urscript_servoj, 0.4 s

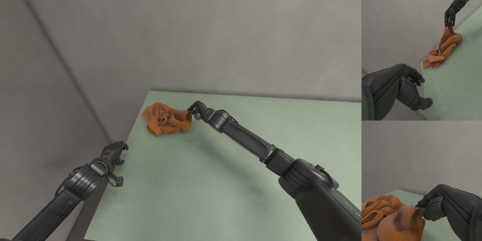R joints 52 23 -64 79 21 -26 75, 661 18 903, 29 63 -72, 93 0 37, 0, tips 13 35 105, 19 43 106, 4 42 106, -11 38 102, -23 40 92. L joints -26 42 0 138 2 -50 41, 416 271 863, 41 0 -91, -91 0 -41, 38, tips 12 -14 104, 18 -65 105, 3 -65 105, -10 -65 102, -23 -67 92. Torso joints 711. Base. Head 6 46. Camera 133 9 1382, 69 7 -72, 10 -100 0
servoj([0.9094, 0.3965, -1.1239, 1.3775, 0.3591, -0.4541, 1.3152]) # right
rq_move(255) # right
set_thumb([0.013, 0.035, 0.105]) # right
set_index([0.019, 0.043, 0.106]) # right
set_middle([0.004, 0.042, 0.106]) # right
set_ring([-0.011, 0.038, 0.102]) # right
set_little([-0.023, 0.040, 0.092]) # right
servoj([-0.4577, 0.7280, -0.0081, 2.4012, 0.0311, -0.8658, 0.7072]) # left
rq_move(134) # left
set_thumb([0.012, -0.014, 0.104]) # left
set_index([0.018, -0.065, 0.105]) # left
set_middle([0.003, -0.065, 0.105]) # left
set_ring([-0.010, -0.065, 0.102]) # left
set_little([-0.023, -0.067, 0.092]) # left
set_torso([0.711])
set_base([0.000, 0.000, 0.0000])
set_head([0.0989, 0.7983])

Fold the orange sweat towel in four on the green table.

servoj([0.9020, 0.5085, -1.0798, 1.5817, 0.3456, -0.5583, 1.3230]) # right
set_thumb([0.018, 0.073, 0.080]) # right
set_index([0.015, 0.019, 0.093]) # right
set_middle([0.004, 0.030, 0.099]) # right
servoj([-0.4570, 0.7279, -0.0085, 2.4013, 0.0307, -0.8666, 0.7071]) # left
set_thumb([0.013, -0.014, 0.104]) # left
set_head([0.1007, 0.7977])
